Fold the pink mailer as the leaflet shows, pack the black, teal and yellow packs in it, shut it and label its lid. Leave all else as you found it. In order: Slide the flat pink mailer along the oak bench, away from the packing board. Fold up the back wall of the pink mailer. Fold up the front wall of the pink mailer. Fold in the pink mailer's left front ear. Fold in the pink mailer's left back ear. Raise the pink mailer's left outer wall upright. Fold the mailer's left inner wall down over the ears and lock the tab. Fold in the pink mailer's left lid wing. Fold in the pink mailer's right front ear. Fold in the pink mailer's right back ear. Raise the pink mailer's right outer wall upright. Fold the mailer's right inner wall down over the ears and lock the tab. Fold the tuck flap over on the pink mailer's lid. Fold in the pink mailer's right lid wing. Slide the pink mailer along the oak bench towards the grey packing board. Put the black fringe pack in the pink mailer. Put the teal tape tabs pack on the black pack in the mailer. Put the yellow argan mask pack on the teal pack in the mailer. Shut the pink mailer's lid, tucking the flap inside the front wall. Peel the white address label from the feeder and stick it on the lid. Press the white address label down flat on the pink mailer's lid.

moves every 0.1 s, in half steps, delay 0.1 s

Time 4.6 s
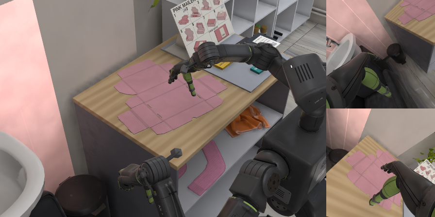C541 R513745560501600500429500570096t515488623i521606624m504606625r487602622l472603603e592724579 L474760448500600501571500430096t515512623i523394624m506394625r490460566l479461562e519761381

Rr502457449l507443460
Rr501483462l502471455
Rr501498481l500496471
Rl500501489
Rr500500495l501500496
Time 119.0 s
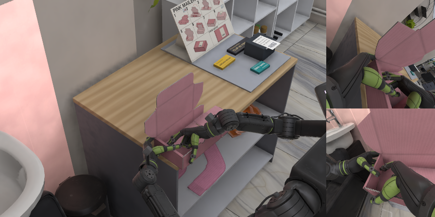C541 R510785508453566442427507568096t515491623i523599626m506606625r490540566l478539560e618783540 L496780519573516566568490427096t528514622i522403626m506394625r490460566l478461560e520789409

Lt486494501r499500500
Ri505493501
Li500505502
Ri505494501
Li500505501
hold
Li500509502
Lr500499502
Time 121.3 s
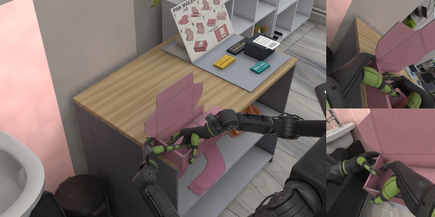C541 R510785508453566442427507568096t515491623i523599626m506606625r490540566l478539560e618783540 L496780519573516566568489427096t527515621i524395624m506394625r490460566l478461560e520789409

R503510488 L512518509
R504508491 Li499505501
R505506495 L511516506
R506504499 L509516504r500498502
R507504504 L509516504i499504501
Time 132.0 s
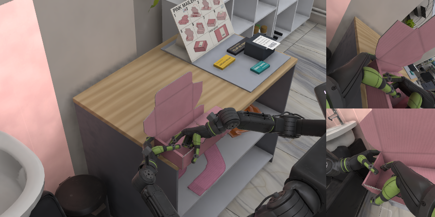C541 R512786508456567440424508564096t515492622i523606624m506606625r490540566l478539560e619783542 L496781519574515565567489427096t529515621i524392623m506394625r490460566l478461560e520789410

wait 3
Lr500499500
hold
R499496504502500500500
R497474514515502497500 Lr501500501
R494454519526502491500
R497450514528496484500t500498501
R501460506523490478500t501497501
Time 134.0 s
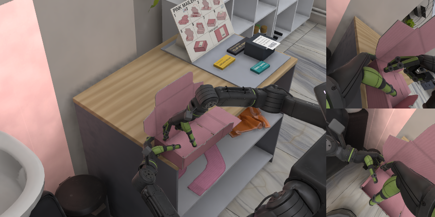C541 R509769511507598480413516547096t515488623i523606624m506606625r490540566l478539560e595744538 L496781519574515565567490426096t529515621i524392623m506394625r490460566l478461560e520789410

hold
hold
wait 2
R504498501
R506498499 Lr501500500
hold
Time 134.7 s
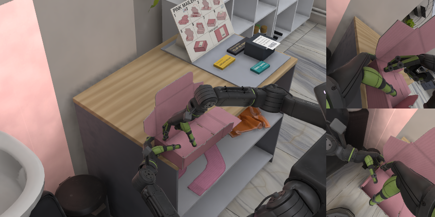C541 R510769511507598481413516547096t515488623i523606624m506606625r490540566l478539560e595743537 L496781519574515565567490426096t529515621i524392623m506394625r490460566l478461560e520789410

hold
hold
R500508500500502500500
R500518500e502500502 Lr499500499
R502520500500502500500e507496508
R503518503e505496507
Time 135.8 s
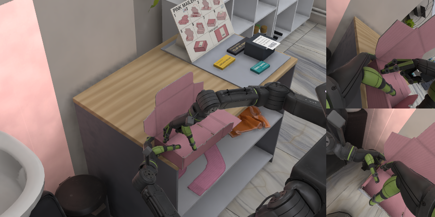C541 R510773511502598482413511549096t515488623i524606624m506606625r490540566l478539560e597742540 L497781519574516565567490426096t526513622i524391623m506394625r490460566l478461560e520789410

R501540504
Lr500501500
Li501502500
L503506505502502500500r500500501
L498490502495510495500i501502501
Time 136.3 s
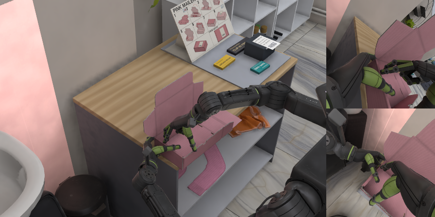C541 R510774511500598483413508549096t515488623i524606624m506606625r490540566l478539560e598742541 L497780519574515565567490426096t525513622i523391623m506394625r490460566l478461560e520789410

R501532504 L490474498490516490500
R504502509497496485500 L483472492495512493500t492496500i501502500
R508472512499488487500t500505501i499495501m500495500 L477480485500504500500t499496502i501502500m500506500
R515466518501478494500 L466490476503500515500t501492502i500501500m500512500
R524474520503470503500t500504501i500493501m500495500 L461486471504500529500m500512500
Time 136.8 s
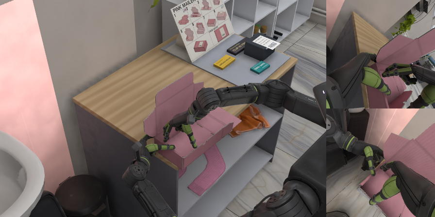C541 R510771512504598483411512543096t515490624i524603625m506604625r490540566l478539560e598740541 L492776516580515558560483422096t514506624i524394624m506397625r490460567l478461560e516784412

R530488523507466508500t500506500i500494500m500495500 L462484475504502536500t501492500m500510500
R527494524507464508500t500503501i500499500m500499500 L467488481504502536500t500495501i499512502m500502500r500500499l501500499
R525496526507464508500t500513502i500496501m500495501r500500499l501501499 L472490486504502536500t500501500i500510502m500503500l501500500
R523498524506464510500t500501500i500499500m500499500r500500501l501500500 L479490491502504535500t500499500i500510501
R523496524508464510500t500512501i500493501m500493500r500500499l500500499e533508526 L485488495503506533500t500500499i500505500
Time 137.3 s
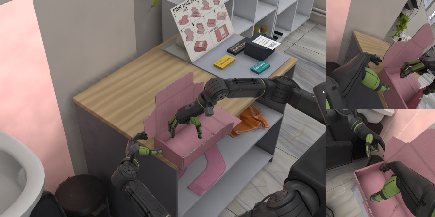C541 R517769519502600490401503513082t515500626i524596626m506598626r490540565l479539559e606742549 L482774510572538558560506421077t515498625i524404626m506408625r490460566l479461560e513780411

R525496524508466510500t501521500i499489501m500489500r500500497l500500497e537504527 L488486497503506533500t500498500i500504500
R525496524508466510500t500496499i500502500m500501500r500500501l500500501e532512521 L490486500502506535500t500496500m500503500
R525500524508466510500i500506499m500504500r500500502e533518519 L490488500502508535500t501481500i499509501m500510499r500499498l500500498
R522502523508466510500r500500502l500500502 L492488498503510533500t500496500i500502500m500502500r500499500l500500499
R520506521512466509500 L494486501503510533500t500505499m500496500r500500501l500500501
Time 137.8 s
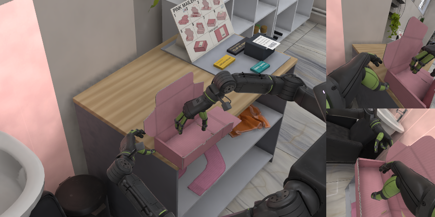C541 R523769527494600498403493477081t515499625i524596626m506596626r490540566l479539560e617746557 L477772509559560554548528417056t516486625i523413626m506416625r490459565l479461559e510775414

R517512516514468509500m500501500 L496486501503514531500l500500501
R515514514516468510500 L498486500503516531500
R513518513518470510500 L500486500502518529500
R512520513520470511500 L500486500502518529500
R512524511520470511500 L500486500504520529500
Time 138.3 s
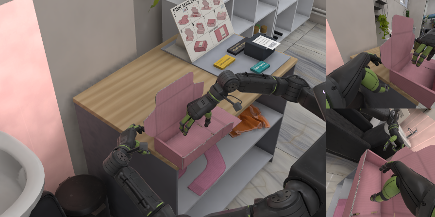C541 R525773531484598510413491451084t515498624i524596626m506596626r490540566l478539560e621749559 L476770509549573548527539412071t515496624i524410626m506410625r490460566l479461560e509771417

R510526510520472511500 L500488502502518527500
R510534510520472513500 L502490502500512516500
R510544510520474511500
R509560506513482507500
R505572503505490503500 L505498495502500500500
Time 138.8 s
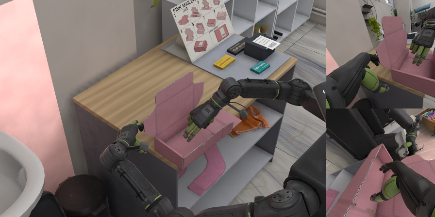C541 R527785534471593522430495429084t515498624i524596626m506596625r490540566l478539560e627756560 L475768510542580544511543411071t515496624i524410626m506410625r490460566l479461560e507767420

R503562503 L520498482500506508500
R502540500 L538498467499512514500
R503534503 L547500463500514518500
Rt504503501e506508499 L552502470502512521500e505516448
R502532509498500498500t506503501 L555500492505504526500
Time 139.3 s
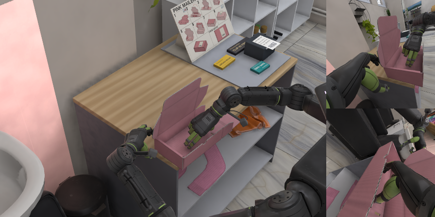C541 R527791533469592523431495427087t511495623i523596625m506596626r490540566l478539560e628760559 L483769503535584541499544410072t515496624i522409625m506410625r490460566l479461560e508770414

Rt507504501i502500500 L559498511506496530500i503501500
Rt507505502 L553492530505490532500i503501500
Rt508505502i502499500 L539486545503486531500i503500500
Rt509505502 L520486558500484527500
Rt510505501 L506486567496482520500i501498500
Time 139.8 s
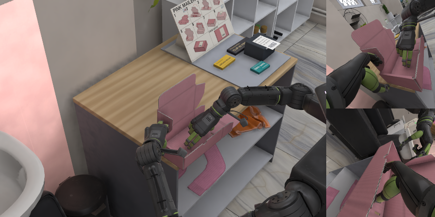C541 R527791533469592524431496427087t511495624i523597625m506596625r490540566l478539560e628759560 L494766509505589545494546411070t515497624i525411625m505412625r490460566l479461560e509773407

Rt507504501i502498501 L496488573493482515500i499499500
Rt505508502i501496501m500497500r500501499l500500499 L491490568492484510500m501496500
Rt504512502i501493501m500494500r500500497l501500497 L492494543494490507500m501496500
Rt504513502 Lm501494501
Ri501493501r500500497l501501497
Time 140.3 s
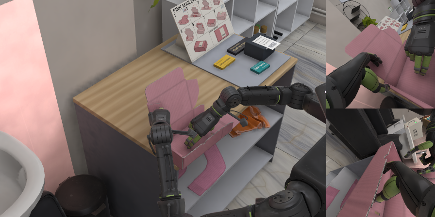C541 R527791534469592524431496428084t511496624i522598625m506592625r490540564l479539558e628759560 L493764521492591541500541409070t515497624i524410625m507414625r490460566l479461560e508770418

Rt504510501i501494501m500501500r500500497l501501497 Lm500493501
R501530506t504507501i502496501m500503500r500500497 L500504500498500500500t500504501i500496500m499488500
Rt505506501r500501497l500500498 L515506477497500497500t500506500i500494500m499485499
Rt505505501i502497501m500502500r500501499 L531506452493502494500t500505500m499485499
Rt505504501m500502500l500500501 L540506437493502492500m499490499
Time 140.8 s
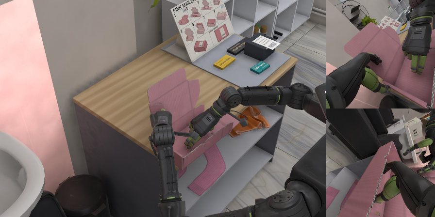C541 R527791533469592524431496428085t511496624i522597625m506594626r490541560l479540554e628759560 L497765516494592539500539408084t515502624i524404626m506400625r490460566l479461560e508770413

R502524509r500500502l500500502 L543506434493502492500
R508488512t504504501i502498500r500500503 L543506436491504494500m500499500
R517446518t504503501l500500502 L541504444491506496500m500502500
R533418528497500503500m500501500r499500502 L532500474493516505500m500506501
R554418534t501499500i500501500r500499503l500499503 L521496505495526515500m500507501
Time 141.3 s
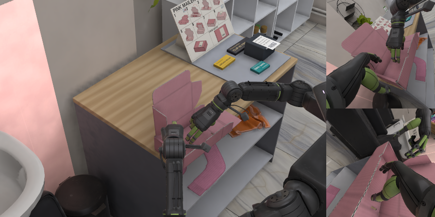C541 R529784536470593523431496428081t514499625i524595625m506595626r490541563l479540556e629757561 L506766502498594534498534406087t515503624i524404626m506397625r490460566l479461560e509770401

R570436544501500504500m500501500r500500502 L518496522494530519500
R577452550501498504500t500505500i500493500m500494500r500500502 L513498525493532521500
R581464549501498504500t500511500i500488500m500488500 L513498525493532521500
R583470541503500505500t500511500i500488500m500488500r500500501e589488514 L513498523494532519500
R591482524505500505500t500510500i500495500m500494500 L513498523495532521500
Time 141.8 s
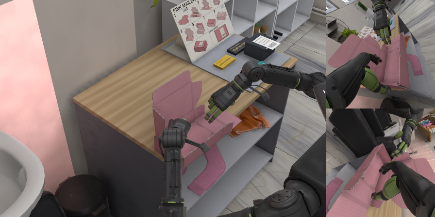C541 R549770548466591524432494427067t515506625i524587625m506587626r490540565l478539559e646751566 L510766508490595530466525409084t515503624i524404625m506403626r490460566l479461560e507768409

R598492511507498508500t500503500i500495500m500495500 L513498523495530521500
R602502504506498510500t500503500 L513500523495530521500
R594504502506500510500t500502500i500498500 L511502525493532521500
R558504498t501515498i500493499m500492498r500500498l501500499 L510512527494532519500
R519500498t500504499i500497500m500497499r499500500l501500500 L510528529496528518500
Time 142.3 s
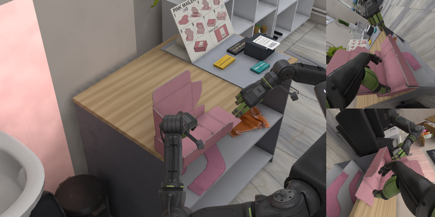C541 R574769551458586529433492426049t515515624i524579625m506579625r490540565l479539559e678750565 L513767516480593529435509425084t515503624i524404625m506403626r490460566l479461560e506763423

Rt500498500i500501500m500502500r500500501l500500501 L505560526497518512500
Rl500500501 L501590523
L501596513
L502586502502500500500
L500564498
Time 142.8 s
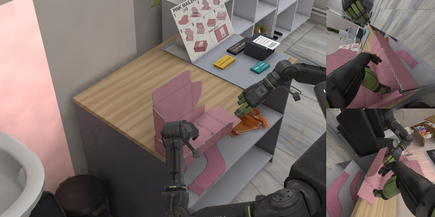C541 R574769551459587529433492426052t515514624i524580625m506581625r490540566l479539560e678750565 L513787521477593530428505430084t515503624i524404625m506403626r490460566l479461560e509770425

L500542498
L498534498
Lt504498501
R495502503500500500500 Lt506498501
Lt507497502i503499500
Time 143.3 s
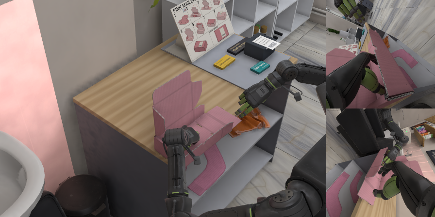C541 R575768551459586529433492426052t515514624i524580625m506581625r490540566l479539560e678750565 L514791520476592532428506430086t511505624i522405625m506403626r490460566l479461560e511774423

R490502500
R455510492495500495500 Lt508496502i504498500
R415518485490500488500 Lt507498501i503500500
R396522479489500485500 Lt505492502i502503501m500503500r500500499l500500499
R395522477491500486500e385506503 Lt504484502i501507501m500507500r500500497l501500497
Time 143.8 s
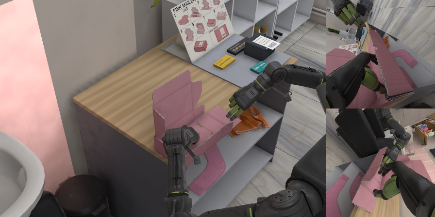C541 R560772548465590524432493427052t515514624i524580625m506581625r490540566l479539560e660753567 L514790521476592532428505430085t512504625i522405625m506404626r490460566l478461559e511774423

R396522477490502488500e386496495 Lt504477501i501510501m500510499
R398520480488502487500e388498486 Lt504478501r500500497l501499497
R399520484488500487500 Lt505482501i501509501m500503500r500500497l501499497
R412512489492500490500 Lt506491501i501507501m500497501r500500497
R477492509500500498500 Lt506495501i501505501m500495501r500500497l500500498
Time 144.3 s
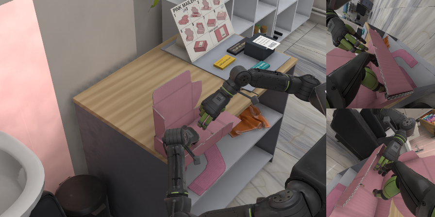C541 R537777542475596516431494428052t515514624i524580625m506581625r490540566l479539560e636752564 L514791520476592532428505430073t508496625i522404625m506413625r490460562l479460555e511774423

R548468533507500508500 Lt507500501i501504501m500495500r500500497l500500498
R587460544509500514500 Lt507502501i501503501m500496500r500499498l500499498
R595466535509500514500 Lt507503500i502502500l500499500
R598478522510500512500 Lt507503500m500498500r500499501l500500501
R598492509512500513500e624498505 Lt507503500i502500500r500500502l500501503
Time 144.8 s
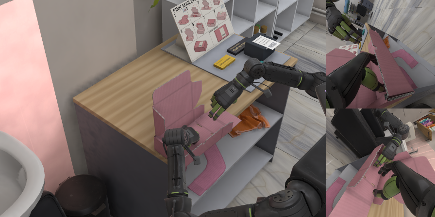C541 R552769550467592522432493427052t515514624i524580625m506581625r490540566l479539560e647751567 L514791521477592532428506431076t508497625i522405625m506407626r490459559l479459553e511774423

R598508499512498513500e624498495 Lt507503500m500498499r500500503
R589524495510498512500e620500484 Lr500500503l500500503
R553558493508500510500 Lt507504500i502499500
R511582494503500507500 Lr500500502
R481568510489502506500 Ll501501501
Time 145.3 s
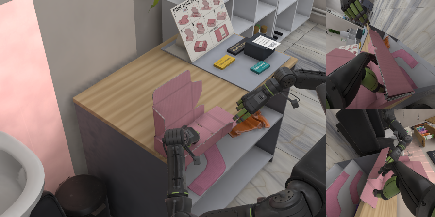C541 R573779548456585530433492426052t515514624i524580625m506581625r490540566l479539560e679754564 L514791521477592532428506431078t508498624i522405625m506404625r490459563l478460557e511774423

R466532532474504505500
R455510537471506500500 Lr500500501
R446502531474508496500 Ll500500501
R441500516476512497500
R438500501475514494500m500499500
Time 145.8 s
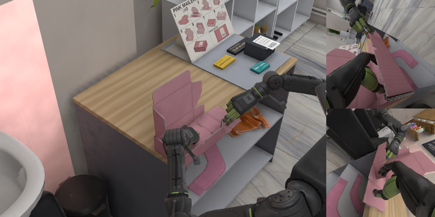C541 R563784555457589514429476433052t515514624i524580625m506581625r490540566l479539560e673759564 L514791521477592532428506431078t508498624i522405625m506404625r491459564l479461558e511774423

R441498487475516492500
R444496475475516490500
R451498463478516487500m500501500e450494503
R459496452481516484500
R469494444486512480500
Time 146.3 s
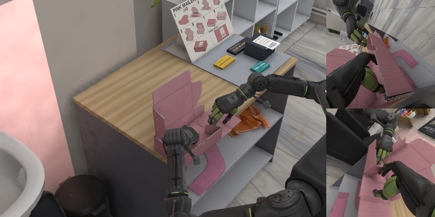C541 R549783548466594499418470451051t515513624i523579625m507580625r490540566l479539560e658760565 L514791521477592532428506431078t508498624i522405625m506404625r490459564l479461558e511774423

R480496444490510479500 Lr500500501
R489496465495506485500
Ri501501500
hold
R498502502i501502500
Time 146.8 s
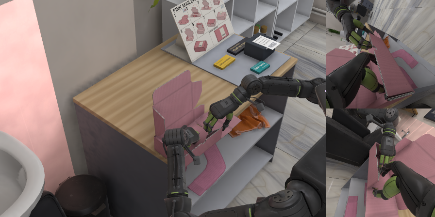C541 R546782538478597495412478457052t515513624i524580625m507580625r490540566l479539560e648757565 L514791521477592532428506431078t508497624i522405625m506404625r491459565l479461559e511774423

R498502508500500502500
R506504536500504508500i500501501
R517506569499508514500
R523508583497512514500
R523508583494516511500i500499500
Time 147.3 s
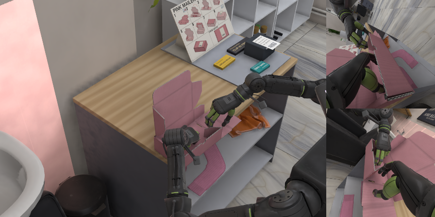C541 R549783548471596496412471461053t515513624i524582626m507580625r490540566l479539560e654759565 L514791521477592532428506431078t508497624i522405625m506404625r491459565l479461559e511774423

R521506570485522503500i500499499
R522504558477524495500
R521500554473526492500e520490502
R517500551474526490500e518488502
R508498547475526490500e503490503
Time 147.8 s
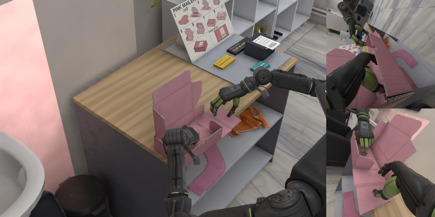C541 R556784565469594486406468486052t515513624i524580625m507580625r490540566l479539560e664760565 L514791521477592532428506431078t508497624i522405625m506404625r491459565l479461559e511774423

R497498542474526490500e498494502
R484498533474526490500
R473496529473526492500
R469494528473526492500
R469494528474524490500
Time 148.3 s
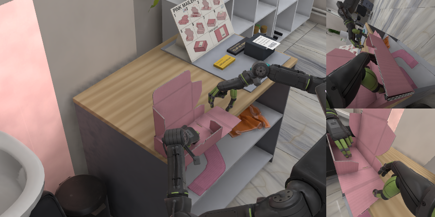C541 R553783574471591469405476517052t515513624i524580625m507580625r490540566l479539560e661758566 L514791521477592532428506431078t508498624i522405625m506404625r491459565l479461559e511774423

R468492526475524490500
R465494521475524490500
R454500496481520494500
R445506469
R468508468508498502500
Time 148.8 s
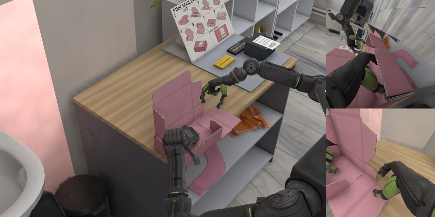C541 R542782575470585456409489540052t515513624i524580625m507580625r490540566l479539560e649757566 L514791521477592532428506431078t508498624i522405625m506404625r491459565l479461559e511774423

R498510479521488507500
R518512485526482510500
R520510484526480510500e534502501
R522508476526482510500
R522504466528482510500
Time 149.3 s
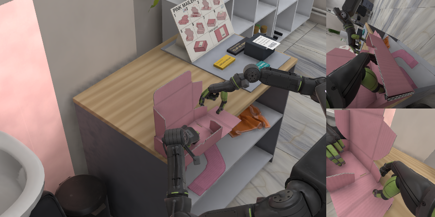C541 R545784571469590470406475524053t515513624i524582625m507580625r490540566l479539560e654758566 L514791521477592532428506431078t508498624i522405625m506404625r491459565l479461559e511774423

R517504461528482510500i499498500
R509502459527482508500
R499500459527482506500i500497500
R488500461530482505500
R480500461530482505500
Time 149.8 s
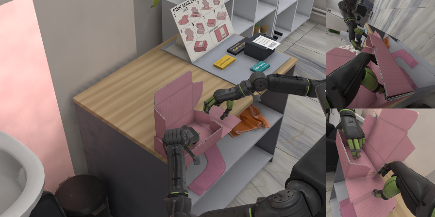C541 R548784561464593489407464500052t515513624i523580625m507580625r490540566l479539560e661758566 L514791521477592532428506431078t508498624i522405625m506404625r491459565l479461559e511774423

R471498463528482504500i501499501
R462498467528484504500i501500501
R455498470528484504500
R446498478523484499500i500501500
R443498488516486493500m500502500
